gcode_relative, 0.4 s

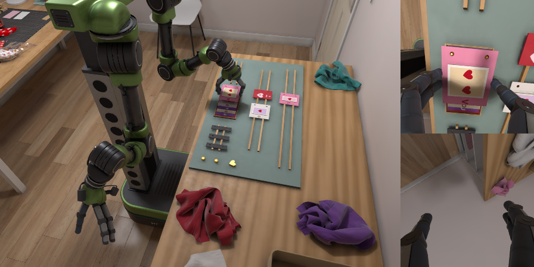R 119 -687 160, 16 -74 -65, 90 -16 41, 126, tips 0 -75 146, 12 74 147, -12 74 147. L 389 134 64, -2 2 -100, 100 -1 -2, 85, tips 0 51 146, 12 -51 147, -12 -51 146. Base. Camera 542 -955 985, -19 64 -74, 97 24 -4

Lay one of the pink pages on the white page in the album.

T2 G91 G1 X0.1 Y0.2 Z-11.3 A0.0 B0.0 C0.0 S70.8
